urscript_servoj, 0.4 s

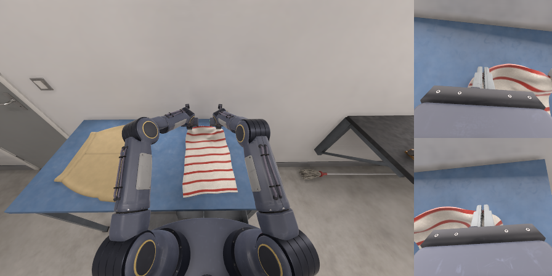R joints -15 73 -11 49 -27 31 28, 765 -80 287, 55 0 -84, 0 -100 0, 4. L joints -4 69 10 53 -54 37 38, 753 103 294, 52 0 -85, 0 -100 0, 3. Torso joints 593. Base. Camera 54 0 960, 66 -1 -75, -1 -100 0
servoj([-0.2578, 1.2777, -0.1948, 0.8533, -0.4764, 0.5463, 0.4922]) # right
rq_move(245) # right
servoj([-0.0746, 1.2130, 0.1782, 0.9281, -0.9369, 0.6495, 0.6644]) # left
rq_move(248) # left
set_torso([0.593])
set_base([0.000, 0.000, 0.0000])

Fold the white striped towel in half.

servoj([-0.2812, 1.1623, -0.1714, 0.9518, -0.4557, 0.6393, 0.4681]) # right
rq_move(255) # right
servoj([-0.0801, 1.1487, 0.2061, 0.9783, -0.8949, 0.7365, 0.6359]) # left
rq_move(252) # left
